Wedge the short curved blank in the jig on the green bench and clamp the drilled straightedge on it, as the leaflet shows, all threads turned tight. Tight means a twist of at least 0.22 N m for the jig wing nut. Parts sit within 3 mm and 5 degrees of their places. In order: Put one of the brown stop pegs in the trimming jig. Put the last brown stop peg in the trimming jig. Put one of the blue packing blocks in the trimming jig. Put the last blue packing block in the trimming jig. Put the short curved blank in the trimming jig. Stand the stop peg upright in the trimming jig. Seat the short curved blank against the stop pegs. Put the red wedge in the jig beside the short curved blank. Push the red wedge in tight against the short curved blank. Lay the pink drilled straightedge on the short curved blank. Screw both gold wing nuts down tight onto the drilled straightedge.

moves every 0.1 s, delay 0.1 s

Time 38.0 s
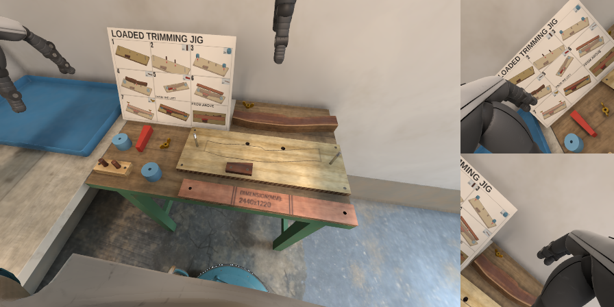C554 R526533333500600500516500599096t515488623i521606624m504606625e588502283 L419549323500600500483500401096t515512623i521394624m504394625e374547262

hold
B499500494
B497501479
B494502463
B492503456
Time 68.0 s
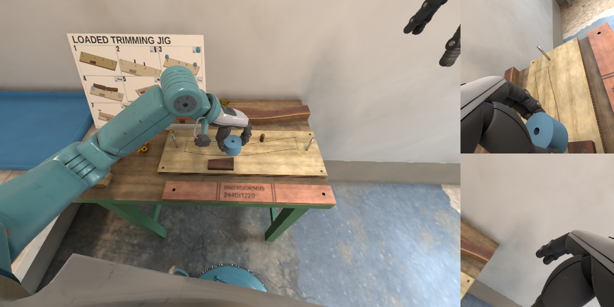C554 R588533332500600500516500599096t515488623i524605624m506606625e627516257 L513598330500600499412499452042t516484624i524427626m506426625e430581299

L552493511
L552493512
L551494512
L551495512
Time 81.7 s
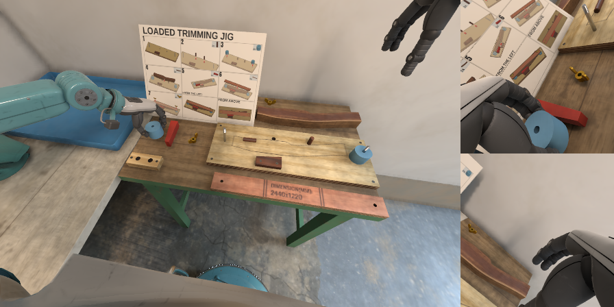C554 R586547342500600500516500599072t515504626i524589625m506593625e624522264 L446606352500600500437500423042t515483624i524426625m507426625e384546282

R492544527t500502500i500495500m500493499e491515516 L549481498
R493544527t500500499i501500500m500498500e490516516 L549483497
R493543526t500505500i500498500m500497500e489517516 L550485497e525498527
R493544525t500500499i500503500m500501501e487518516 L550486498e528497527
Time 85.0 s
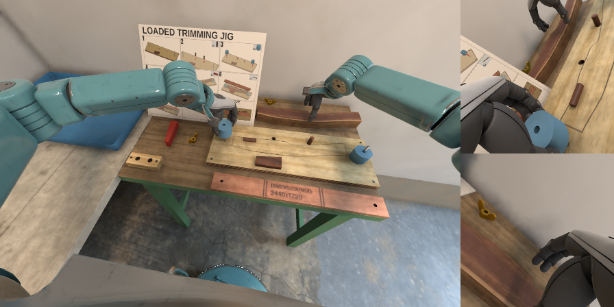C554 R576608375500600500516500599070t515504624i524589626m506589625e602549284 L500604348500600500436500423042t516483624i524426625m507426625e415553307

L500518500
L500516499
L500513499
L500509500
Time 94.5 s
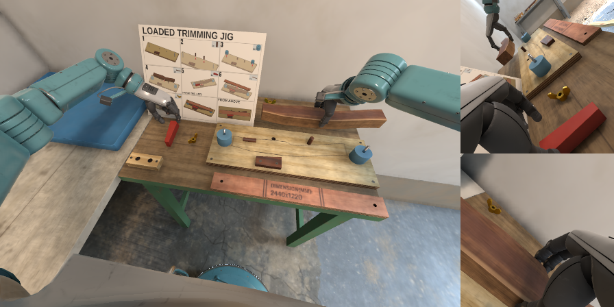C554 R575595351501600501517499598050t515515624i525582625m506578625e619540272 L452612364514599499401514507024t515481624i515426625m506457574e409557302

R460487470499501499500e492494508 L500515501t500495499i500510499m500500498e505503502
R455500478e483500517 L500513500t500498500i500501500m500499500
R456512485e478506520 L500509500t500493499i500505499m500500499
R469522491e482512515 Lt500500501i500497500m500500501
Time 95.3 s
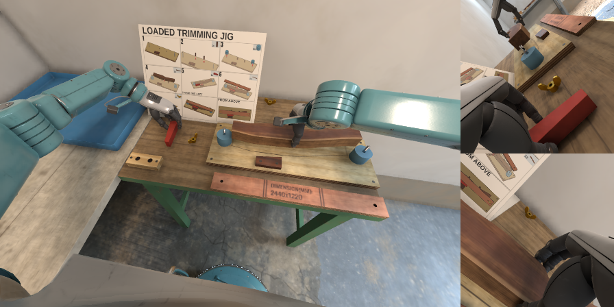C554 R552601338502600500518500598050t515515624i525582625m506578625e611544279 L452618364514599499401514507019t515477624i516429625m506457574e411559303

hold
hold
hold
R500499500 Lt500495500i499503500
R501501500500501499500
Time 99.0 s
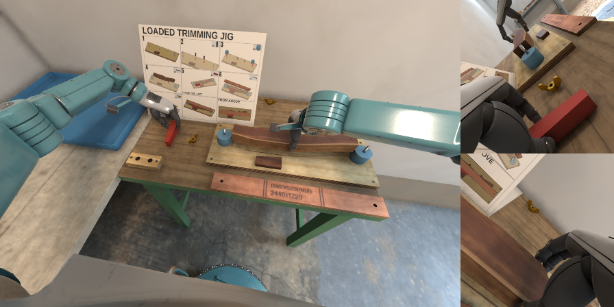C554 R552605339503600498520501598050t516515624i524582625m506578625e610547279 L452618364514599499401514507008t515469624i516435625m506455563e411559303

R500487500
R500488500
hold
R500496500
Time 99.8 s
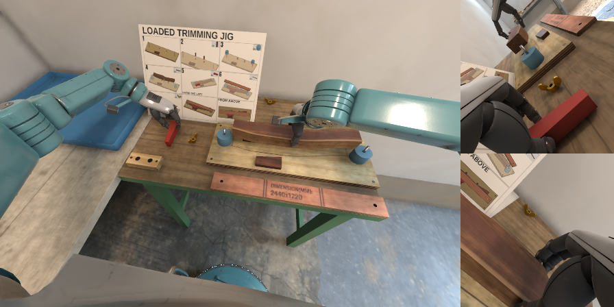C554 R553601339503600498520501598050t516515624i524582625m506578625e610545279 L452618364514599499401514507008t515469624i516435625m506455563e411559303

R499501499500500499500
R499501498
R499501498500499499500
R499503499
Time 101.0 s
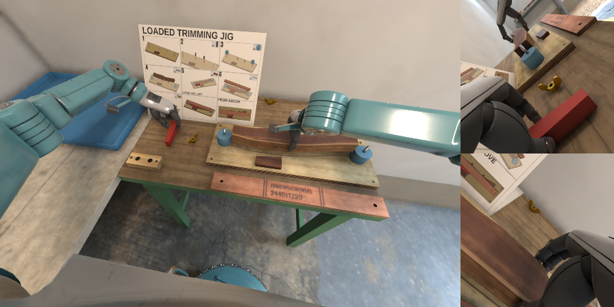C554 R552607339505600498519501598050t516515624i524582625m506578625e609548280 L452618364514599499401514507008t515469624i516435625m506455563e411559303

R500503501
R500504501
R500503501
R500503500
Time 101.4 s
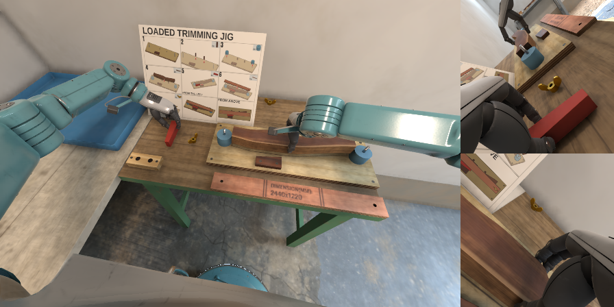C554 R552610339505600498519501598050t516515624i524582625m506578625e609549280 L452618364514599499401514507008t515469624i516435625m506455563e411559303

R500503500
R500503501
R500503501
R500505500
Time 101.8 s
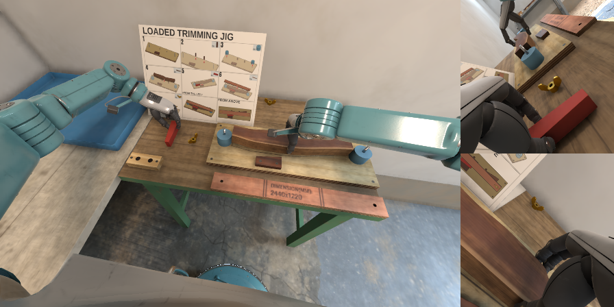C554 R552611340505600499519501598050t516515624i524582625m506578625e608550280 L452618365514599499401514507008t515469624i516435625m506455563e411559303

R500507500499500499500
R500499499500500500500
R500498498499500500500
hold
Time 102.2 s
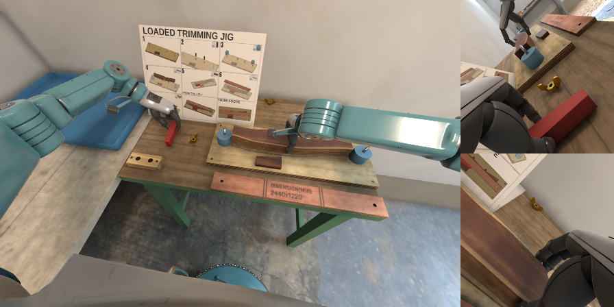C554 R552611340505600499519501598050t516515624i524582625m506578625e608550280 L452618364514599499401514507008t515469624i516435625m506455563e411559303

Rt502536490i496479497m501486497 Lt503483495
hold
hold
hold
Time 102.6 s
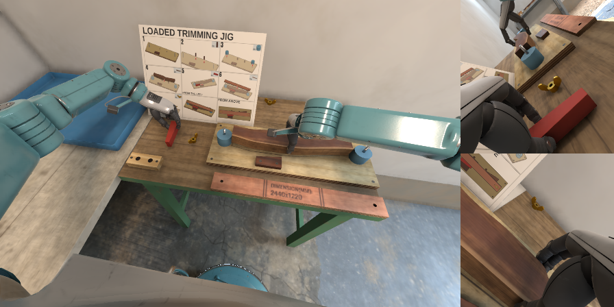C554 R552611340505600498519501598050t516515624i523583625m507578625e608550280 L452618364514599499401514507009t517469624i516436625m506455563e411559303

R500495499
R500490499
R500486500
R500486500
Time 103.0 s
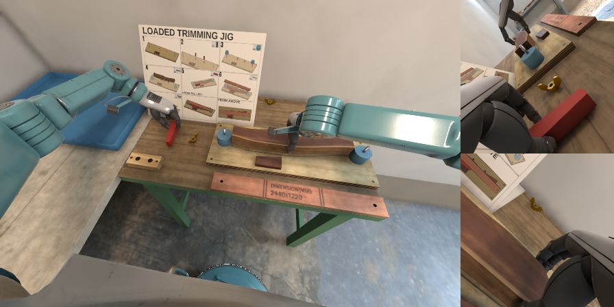C554 R552608339505600498520501598049t516516624i522583625m507578625e609548280 L452618364514599499401514507009t517469624i516436625m506455563e411559303

R500486500
R500486501
R500487500t501535489i500479497
R500488500
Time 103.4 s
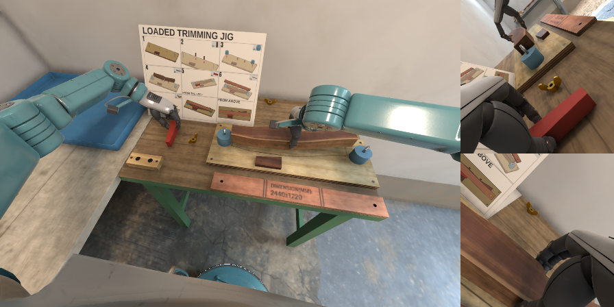C554 R552603339505600498519501598049t516516624i522582625m508577625e609546280 L452618364514599499401514507009t517469624i516436625m506455563e411559303

hold
R499496500
hold
hold
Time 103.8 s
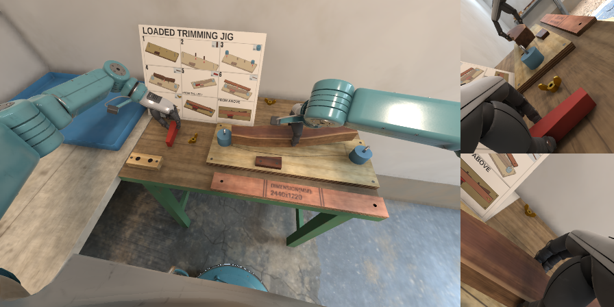C554 R552601339505600498519501598048t513517624i524583625m508578625e609545280 L452618364514599499401514507009t517469624i516436625m506455563e411559303

hold
Rt505534490m499485496
hold
R501500498501503501500
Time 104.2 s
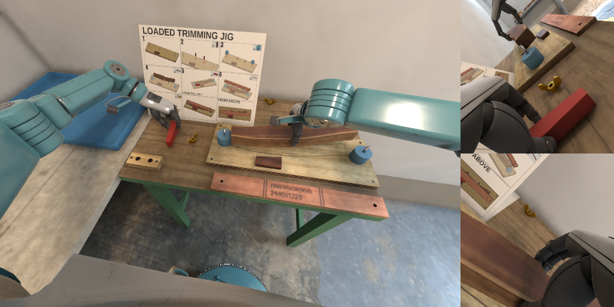C554 R552601339505600498519501598048t514517624i524583625m508577625e609545280 L452618364514599499401514507009t517469624i516436625m506455563e411559303

R501501497502506502500 Lt500483494
R502501496503508502500
R502501496504508501500
R501502497503505501500e500501500
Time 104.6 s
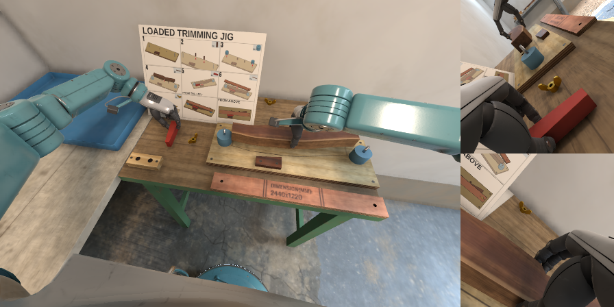C554 R553603338502600501529498596048t514517624i524583625m507577625e610547279 L452618364514599499401514507008t516469624i516436625m506455563e411559303

R500504499
R500504500t505534490m499486496
R500504500
R500503500
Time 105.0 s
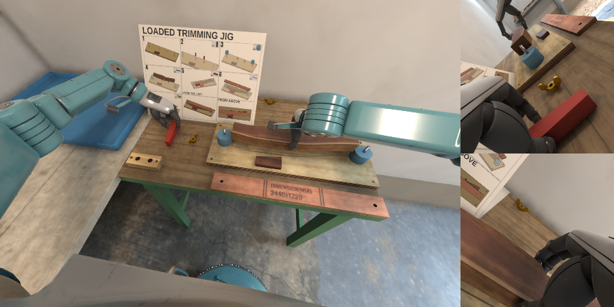C554 R553605338502600502531497595048t516517624i524583625m507577625e609548279 L452618364514599499401514507008t516469624i516436625m506455563e411559303

R500503500
R499503500
R499503500
R500503500
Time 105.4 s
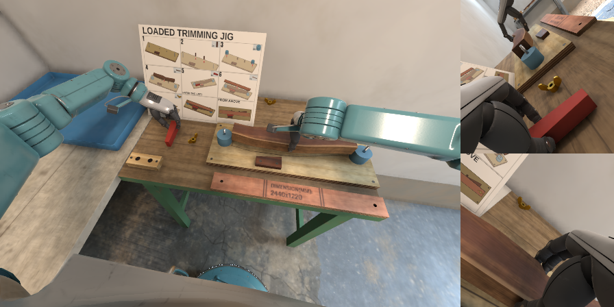C554 R553607338502600502531497595048t516517624i524583625m507576625e609549279 L452618364514599499401514507008t516469624i516436625m506455563e411559303

R500504501
R500504501
R500503501
R500503501
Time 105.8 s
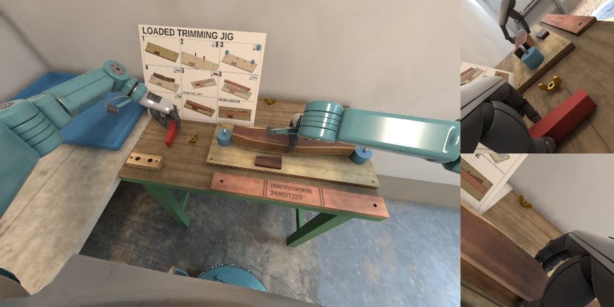C554 R553609338502600502531497595048t516517624i524583625m507576625e609550279 L452618364514599499401514507008t516469624i516436625m506455563e411559303

R500503500
R500504500
R500504500
R500505500
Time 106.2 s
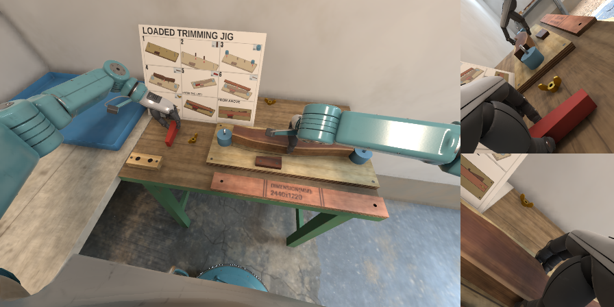C554 R553611339502600503531497595048t516517624i524583625m507576625e609551280 L452618365514599499401514507008t516469624i516436625m506455563e411559303

R500507500
R500499499
hold
hold
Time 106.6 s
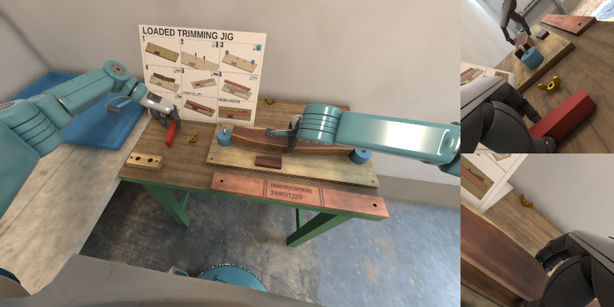C554 R553610339502600503530497595048t516517624i524583625m507576625e609551279 L452618364514599499401514507008t516469624i516436625m506455563e411559303

hold
hold
R500499500
R500497499
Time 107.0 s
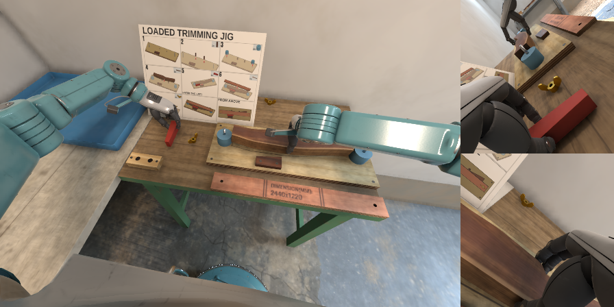C554 R553610339502600502531497595048t516517624i524583625m507576625e609551279 L452618364514599499401514507008t516469624i516436625m506455563e411559303

R500492499
R500488500
R500485501
R500486500
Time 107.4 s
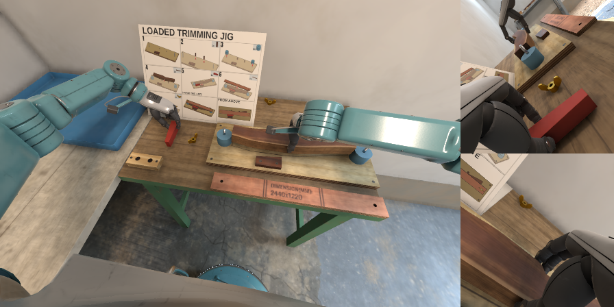C554 R553607339502600502531497595048t516517624i524583625m507576625e609550279 L452618364514599499401514507008t516469624i516436625m506455563e411559303

R500487500
R500487500
R500487500
R500490500t502534490m500488497
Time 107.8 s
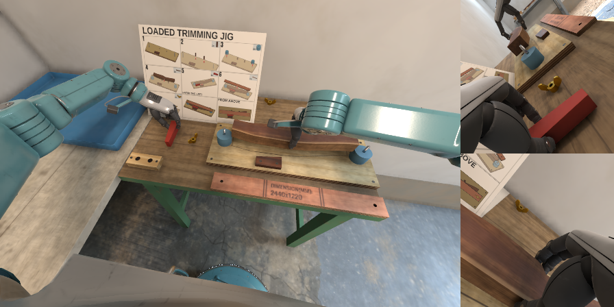C554 R553602339502600502531497595048t516517624i524583625m507576625e609548279 L452618364514599499401514507008t516469624i516436625m506455563e411559303

hold
R500497499 Lt502483495i502517494
hold
R500498500
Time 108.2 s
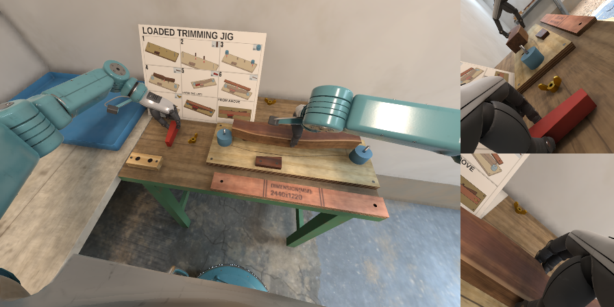C554 R553601338502600502530497595048t516517624i524583625m507576625e610547279 L452618364514599499401514507009t516469624i515436625m506455563e411559303

R502493500
R505482500
R516474501e511484493
R533473502e522482483
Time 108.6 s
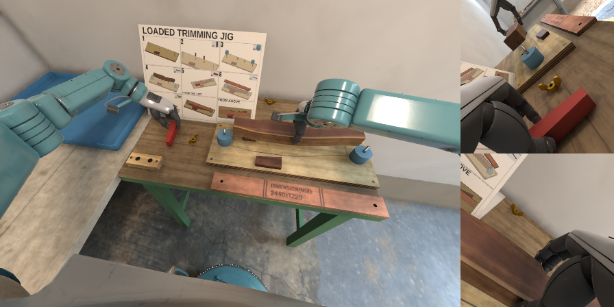C554 R556595339502600502531497595048t515517624i524583625m507576625e612544278 L452618364514599499401514507009t516469624i515436625m506455563e411559303

R547478501e529486474
R553484498e531491468
R554488495e530493465
R553491492e527495464
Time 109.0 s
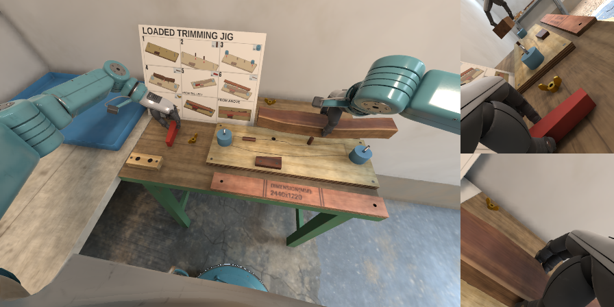C554 R577589338502600502530497595048t515517624i524583625m507576625e625540265 L452618364514599499401514507009t516469624i515436625m506455563e411559303

R553494489e524496462
R552496487e522497460
R552498483e519498459
R550500480e516499459
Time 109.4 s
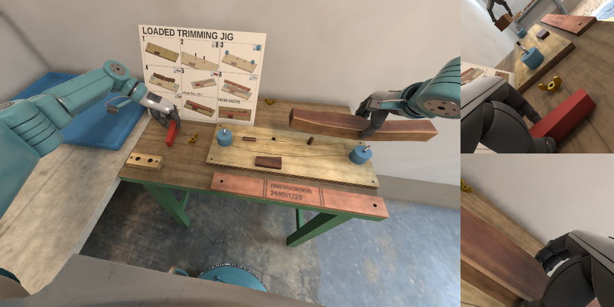C554 R599588333502600502530497595048t515517624i524583625m507576625e634539248 L452618364514599499401514507009t516469624i515436625m506455563e411559303

R543502481e512499463
R532505484
R519505490
R508502496
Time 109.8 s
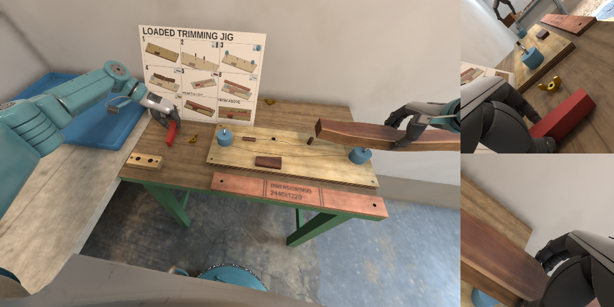C554 R614590327502600502530497595048t515517624i524583625m507576625e638539236 L452619365514599499401514507009t516469624i515436625m506455563e411559303

hold
hold
hold
hold
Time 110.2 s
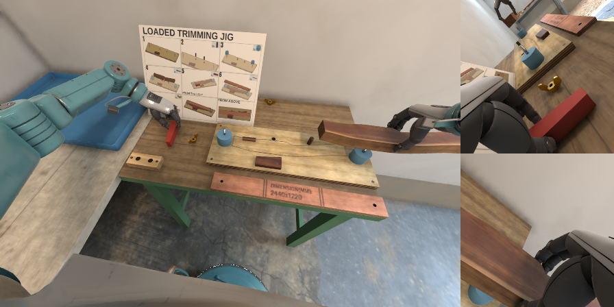C554 R614591326502600502531497595048t515517624i524583625m507576625e638539236 L452619365514599499401514507009t516469624i515436625m506455563e411559303

hold
hold
hold
Lt500491498i501509498
Lt500499500i500501500
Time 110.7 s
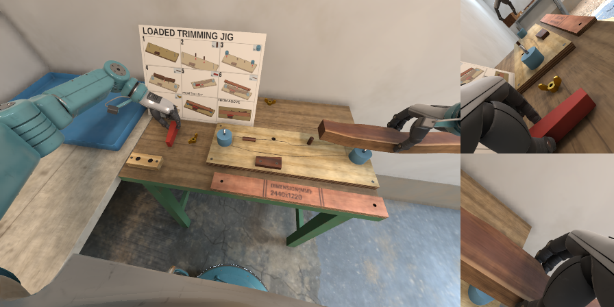C554 R614590326502600502531497595048t515517624i524583625m507576625e638539236 L452619365514599499401514507009t516470624i515436625m506455563e411559303

Lt500501500i500499500
R499498500 Lt500501500i500499500
Lt500502500i500498500
Lt500503500i500498500
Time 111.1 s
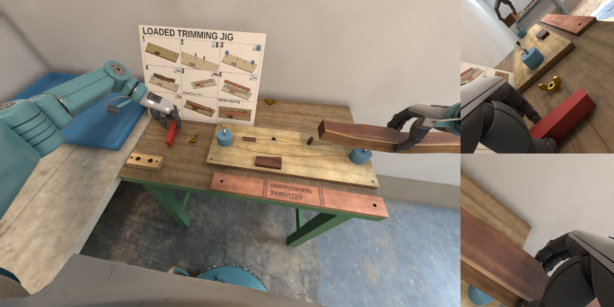C554 R614590326502600502531497595048t515517624i524583625m507576625e638539236 L452619365514599499401514507012t516472624i515434625m506455563e411559303

Lt500507500i500494500m500501504
Li500495500m500500506
Li500497500m500500506
Lt499501500m500500506
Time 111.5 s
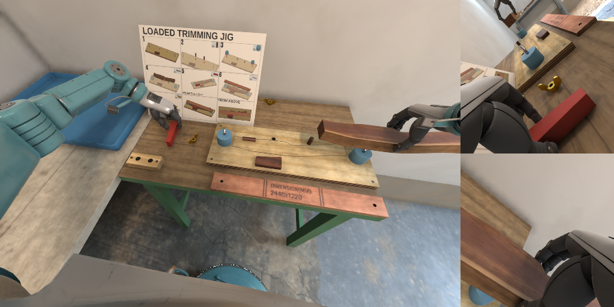C554 R614590326502600502531497595048t515517624i524583625m507576625e638539236 L452619365514599499401514507021t516478624i515428625m506456568e411559303

Rt504534490m499487496 L501493500m500501505
L502481499499499500500
L507472498498494501500m500500502
L516469496496488501500
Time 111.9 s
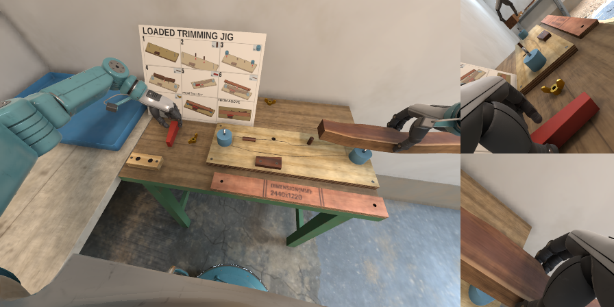C554 R614590326502600502531497595048t516517624i524583625m506576625e638539236 L453614364514599498401514506021t515478625i515428625m506457573e408557302

L523473495494484501500
L525479495492483501500
L525484495492483500500
L525487494493483499500
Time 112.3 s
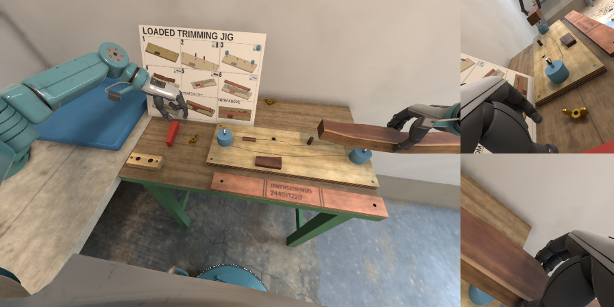C554 R614591326502600502531497595048t516517624i524583625m506576625e638539236 L463603362513599492402511482021t515478625i515428625m506457574e404553300

L524489494493482499500e494492499
L524490495492482499500e496491500
L524492494492483498500e498493500
L524494494493483497500e499494500
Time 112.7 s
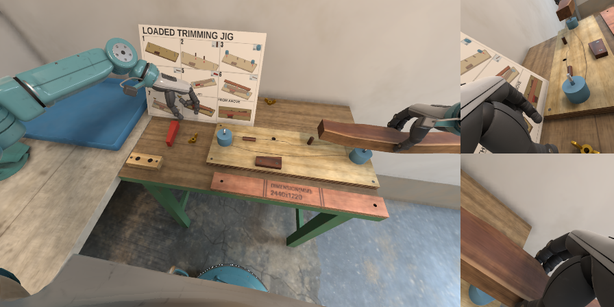C554 R614590326502600502531497595048t516517624i524583625m506576625e638539236 L473598359517597485410509457021t515478625i515428625m506457574e402549300

L523495494493482497500
L524496494493482497500
L524497494493482497500
L524498494494482496500
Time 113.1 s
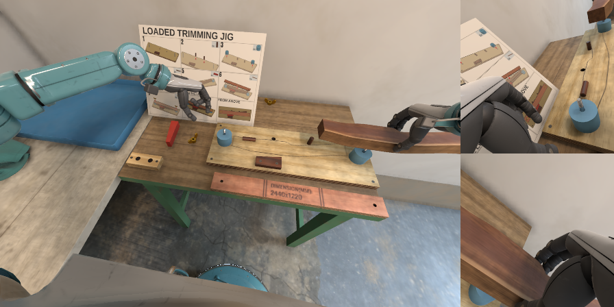C554 R614590326502600502531497595048t516517624i524583625m506576625e638539236 L484596357525595481425507434021t515478625i515428625m506457574e403547301

L523499494494483495500
L523500494494483495500
L524502493494482495500
L524503493494482495500
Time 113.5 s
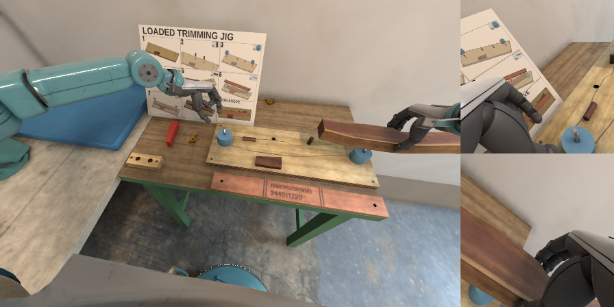C554 R614590326502600502531497595048t516517624i524583625m506576625e638539236 L494596355536591480444504417021t515478625i515428625m506457574e405546302

L523505493495482494500
L523508493496482494500e510509505
L524513493496482493500e512515504
L524518493496482493500
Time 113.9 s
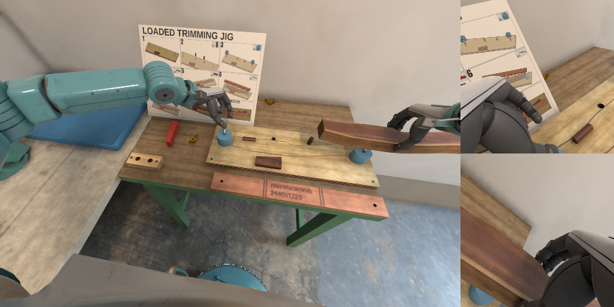C554 R614590326502600502531497595048t516517624i524583625m506576625e638539236 L505599352548587485467502405021t515478625i515428625m506457574e409550304

L520523494497485494500
L513527497499490496500
Rt502534490 L506523499499494497500
L502512499
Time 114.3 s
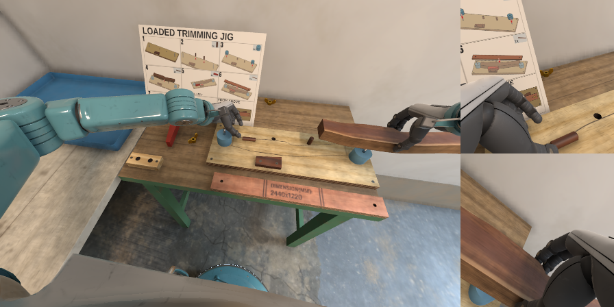C554 R614590326502600502531497595048t516517624i524583625m506576625e638539236 L513609350556582492485500401021t515478625i515428625m506457574e414561303

hold
hold
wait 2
L499499500
L498499500
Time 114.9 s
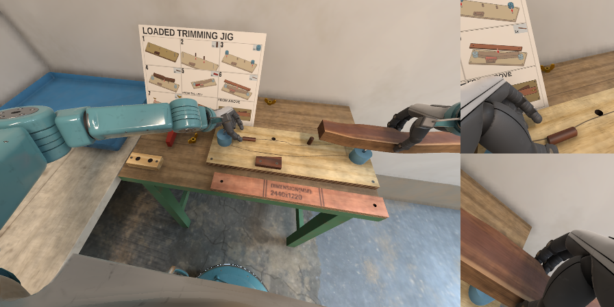C554 R614590326502600502531497595048t515517624i524583625m506576625e638539236 L513611350557582492487500401021t515478625i515428625m506457574e414562303

hold
hold
hold
L503504499t500494500i500504500
L507509499
